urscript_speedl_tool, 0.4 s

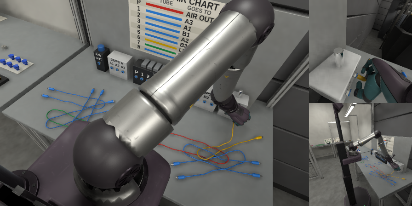R 425 654 498, 15 92 36, 92 0 -40, 14, tips 17 27 107, 17 69 108, 6 44 70, -10 40 62, -22 39 56. Base. Camera 1584, 5 76 65, 100 -7 0

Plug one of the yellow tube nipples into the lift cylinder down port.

speedl(in_tool([-0.001, 0.000, -0.001, -0.01, 0.00, 0.00]), a=5)
rq_move(223)
set_thumb([0.001, 0.006, 0.001])
set_index([0.001, -0.007, 0.001])
set_middle([0.000, 0.000, 0.003])
set_ring([0.000, 0.000, 0.007])
set_little([0.001, 0.000, 0.005])
set_base([0.000, 0.000, 0.000])
